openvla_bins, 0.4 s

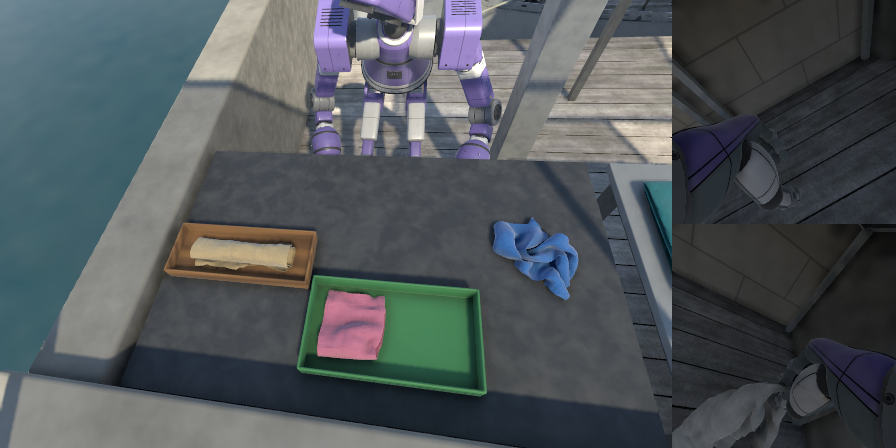R -42 -23 1538, 9 55 83, -46 76 -45, 0, tips 17 44 122, 21 57 125, 5 55 125, -13 51 121. L 417 44 1397, -2 43 90, 14 -89 43, 39, tips 15 -20 124, 21 -74 125, 4 -74 125, -13 -74 122. Base. Camera 1647, -11 -52 -85

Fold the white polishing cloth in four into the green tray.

127 126 125 128 128 128 0 128 128 128 128 128 128 128 128 128 128 128 128 128 126 125 128 128 128 105 128 128 128 128 128 128 128 128 128 128 128 128 128 128 128
